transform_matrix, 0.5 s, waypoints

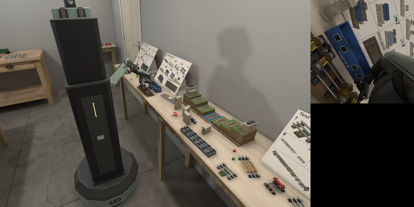R 73 -476 62, -51 0 -86, 0 -100 0, 30, tips 18 21 148, 20 88 150, 8 54 76, -13 52 68. Base. Camera -1223 39 692, 79 -36 -50, -42 -91 -1
matrix: 0.861 0.004 -0.509 0.073 0.005 -1.000 0.000 -0.476 -0.509 -0.003 -0.861 0.062; gripper: 0.030; thumb: 0.018 0.021 0.148; index: 0.020 0.088 0.150; middle: 0.008 0.054 0.076; ring: -0.013 0.052 0.068
base: 0.000 0.000 0.000

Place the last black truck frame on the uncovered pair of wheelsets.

matrix: 0.863 0.004 -0.505 0.073 -0.002 -1.000 -0.012 -0.477 -0.505 0.012 -0.863 0.041; gripper: 0.015; thumb: 0.019 0.032 0.147; index: 0.021 0.078 0.149
